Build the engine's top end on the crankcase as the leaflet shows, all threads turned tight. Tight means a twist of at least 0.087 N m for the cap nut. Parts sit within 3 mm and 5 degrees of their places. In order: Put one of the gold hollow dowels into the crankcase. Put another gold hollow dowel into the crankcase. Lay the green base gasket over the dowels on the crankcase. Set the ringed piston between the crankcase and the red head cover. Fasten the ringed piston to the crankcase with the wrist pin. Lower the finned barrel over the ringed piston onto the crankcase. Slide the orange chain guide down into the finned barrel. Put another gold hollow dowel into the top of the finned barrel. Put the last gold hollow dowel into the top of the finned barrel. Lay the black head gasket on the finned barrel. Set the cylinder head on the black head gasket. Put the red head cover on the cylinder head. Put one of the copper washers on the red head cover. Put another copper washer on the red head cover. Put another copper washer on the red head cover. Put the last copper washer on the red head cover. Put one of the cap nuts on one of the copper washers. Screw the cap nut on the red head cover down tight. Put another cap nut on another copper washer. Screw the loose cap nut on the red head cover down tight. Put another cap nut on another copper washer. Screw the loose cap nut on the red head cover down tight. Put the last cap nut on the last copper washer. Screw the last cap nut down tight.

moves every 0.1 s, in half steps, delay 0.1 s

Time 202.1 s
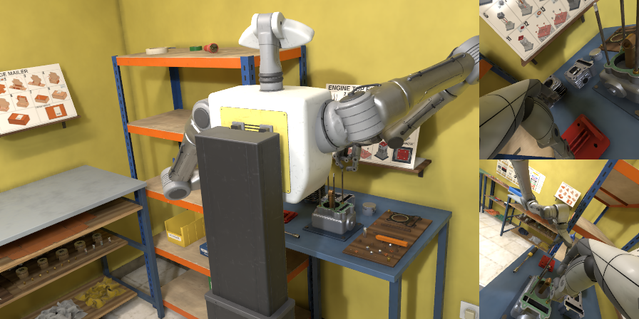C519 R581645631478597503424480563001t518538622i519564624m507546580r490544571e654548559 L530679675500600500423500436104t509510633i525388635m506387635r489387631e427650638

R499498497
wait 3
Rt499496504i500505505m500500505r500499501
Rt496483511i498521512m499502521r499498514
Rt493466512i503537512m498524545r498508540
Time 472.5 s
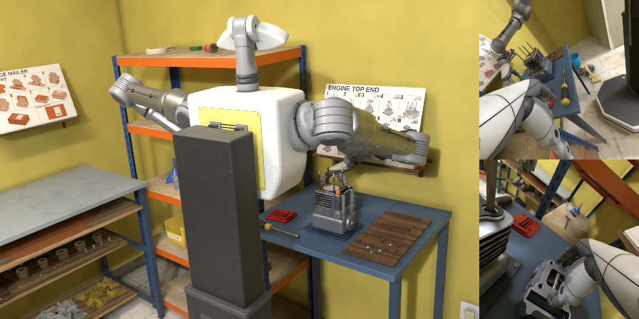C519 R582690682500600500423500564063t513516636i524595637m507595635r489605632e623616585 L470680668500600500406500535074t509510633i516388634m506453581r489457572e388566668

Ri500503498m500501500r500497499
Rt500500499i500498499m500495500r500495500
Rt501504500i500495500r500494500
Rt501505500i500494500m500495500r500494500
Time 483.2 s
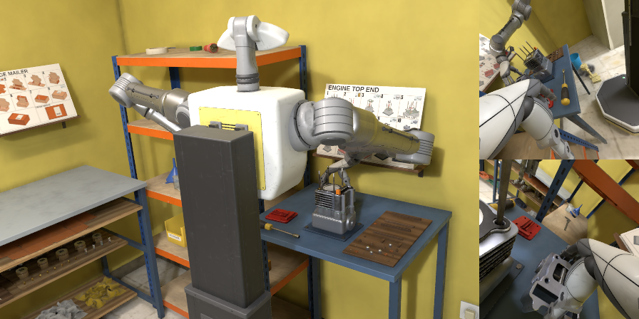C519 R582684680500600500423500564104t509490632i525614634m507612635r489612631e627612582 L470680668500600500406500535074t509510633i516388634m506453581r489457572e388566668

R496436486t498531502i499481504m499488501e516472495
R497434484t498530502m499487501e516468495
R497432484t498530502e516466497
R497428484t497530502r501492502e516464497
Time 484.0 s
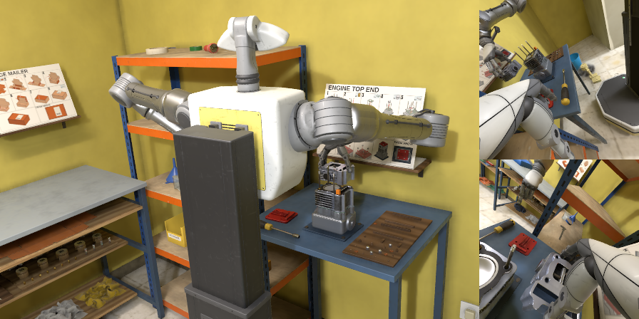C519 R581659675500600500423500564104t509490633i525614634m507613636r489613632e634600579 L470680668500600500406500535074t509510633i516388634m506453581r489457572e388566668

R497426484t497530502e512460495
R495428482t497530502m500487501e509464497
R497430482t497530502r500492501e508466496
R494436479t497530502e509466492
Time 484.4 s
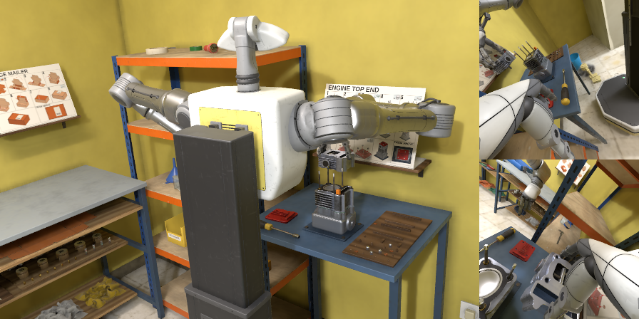C519 R580642671500600500423500564104t509490633i525614634m507613636r489613632e637590576 L470680668500600500406500535074t509510633i516388634m506453581r489457572e388566668

R494444473t497530502i499480504e510470489
R492454466500502500500t496530502e512474483
R490464459t496530502
R486474451t496530502
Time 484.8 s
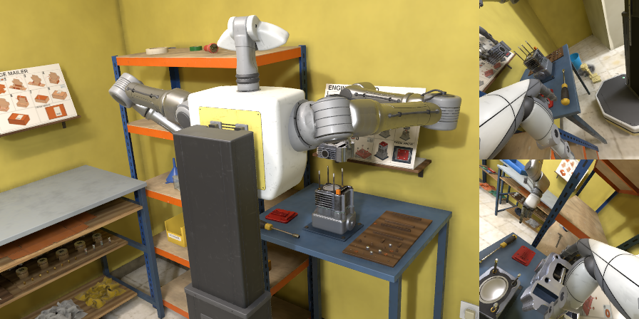C519 R578632666500600500424500565104t509490633i525614634m507613636r489613631e640584572 L470680668500600500406500535074t509510633i516388634m506453581r489457572e388566668

R486484445t496530502
R486492441t496530502
R484496438t496530502
R484498440t496529502
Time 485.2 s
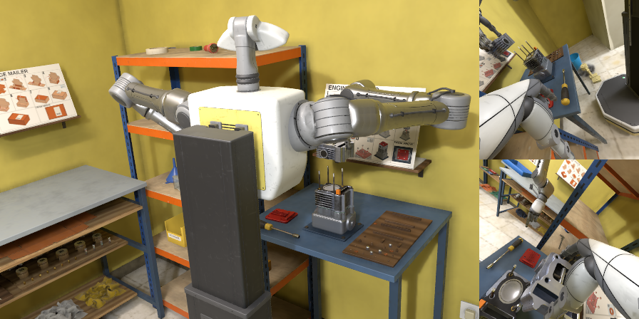C519 R575631654500600500424500565104t509490633i525614634m507613636r489613631e644584564 L470680668500600500406500535074t509510633i516388634m506453581r489457572e388566668

R484498444t496529502
R486498451t496529502
R489502463t496529502
R490504472t496529502
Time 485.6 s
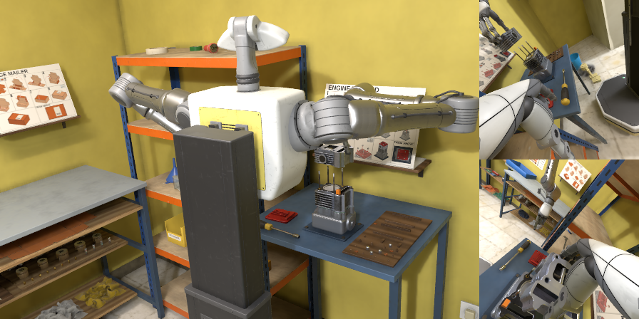C519 R572632643500600500424500565104t509490633i525614634m507613636r489612631e645585557 L470680668500600500406500535074t509510633i516388634m506453581r489457572e388566668

R492504479t496529502
R495504484t496529502
R497502489t496529502
Rt496529502
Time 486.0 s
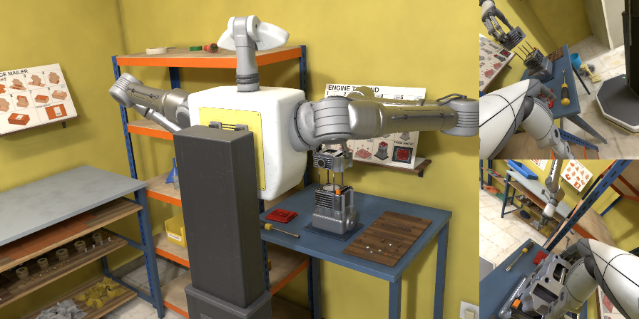C519 R571634639500600500424500565104t509490633i525614634m507613636r489613631e646587555 L470680668500600500406500535074t509510633i516388634m506453581r489457572e388566668

R500494494t495529502
Rt495529502
Rt495529502
Rt495529502
Rt495529502r500491502
Rt495529502
Rt495529502
R499496496503500499500t495528502r500492502
R499502496t495528502
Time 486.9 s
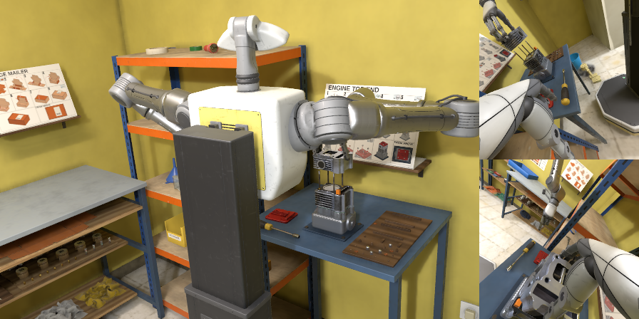C519 R571635639500600500424500565104t509490633i525614634m507613636r489612632e646587555 L470680668500600500406500535074t509510633i516388634m506453581r489457572e388566668

R499502496503500499500t495528502
R499500496t495528502
R499500496t495528502
R499500496t495528502
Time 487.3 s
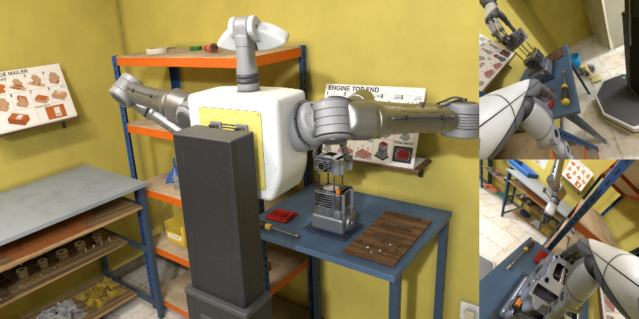C519 R570637639501600501424500565104t509490633i525614634m507613636r489613632e646588555 L470680668500600500406500535074t509510633i516388634m506453581r489457572e388566668

R501500496t495528502i500480504
R501502496t495528502
R499504497t495528502
R499502497t495528502
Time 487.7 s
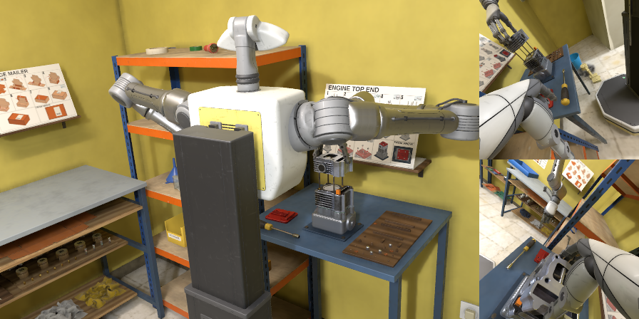C519 R571638639501600501424500565104t509490632i525613634m507612636r489612632e645590555 L470680668500600500406500535074t509510633i516388634m506453581r489457572e388566668

R499502496t495528502m499487501
R499504496t495528502
R499504496t495528502
R499504496t495528502
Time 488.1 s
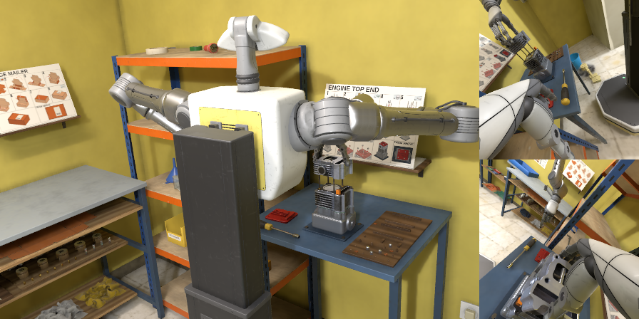C519 R571641639501600501424500565104t509490632i525613634m507612636r489612632e645591554 L470680668500600500406500535074t509510633i516388634m506453581r489457572e388566668

R499504496t495528502i499480504
R499504497t495528502
R501504498t495528502
R499502496t495528502
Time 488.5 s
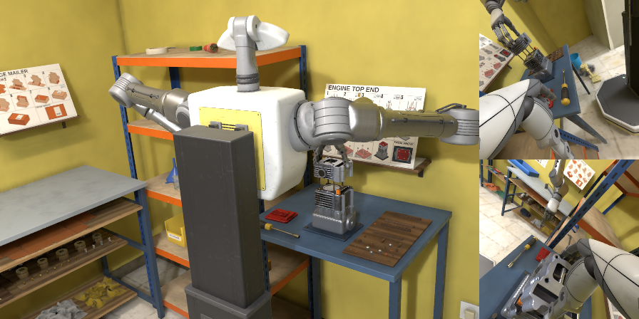C519 R571643639501600501424500565104t509490632i525613634m507612636r489612632e645593554 L470680668500600500406500535074t509510633i516388634m506453581r489457572e388566668

R499502496t495528502
R499504497t495528502
R499504497t495528502
R499504496t495528502
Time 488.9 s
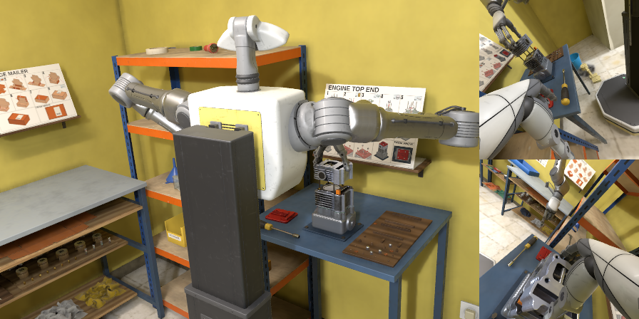C519 R571646639501600501424500565104t509490632i525613634m507612636r489612632e645595554 L470680668500600500406500535074t509510633i516388634m506453581r489457572e388566668

R499504496t495528502
R499504497t495527502
R499504497t495527502
R499504496t495528502
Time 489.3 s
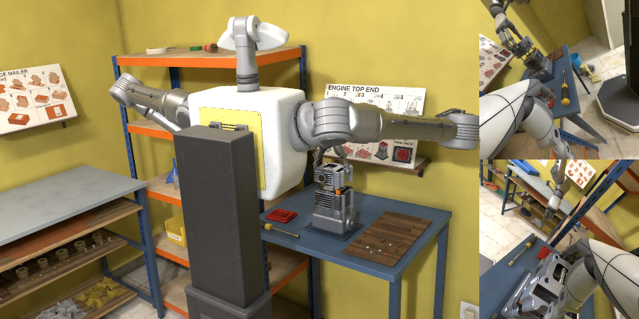C519 R571648639501600501424500565104t509490632i525613634m507612636r489612632e644596554 L470680668500600500406500535074t509510633i516388634m506453581r489457572e388566668

R499502497t495528502
R501502498t495527502
R501502498t495527502
R499502497t495527502
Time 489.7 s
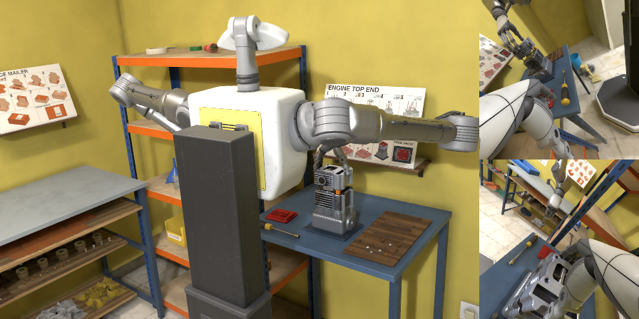C519 R571650639501600501424500565104t509490632i525613634m507612636r489612632e644598554 L470680668500600500406500535074t509510633i516388634m506453581r489457572e388566668

R499502497t495527502
R499500497t495527502
R499498497t495527502
Rt495527502
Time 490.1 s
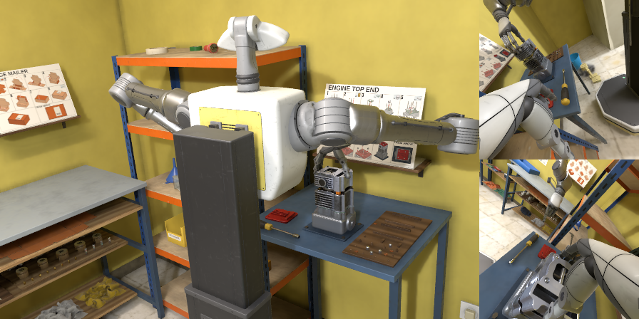C519 R571652639501600501424500565104t509490632i525613634m507612636r489612632e644599554 L470680668500600500406500535074t509510633i516388634m506453581r489457572e388566668

Rt494527502
Rt494527502
Rt494527502
R499494497t494527502e501494503
R499498497t494527502e502494501
R499498497t494527502
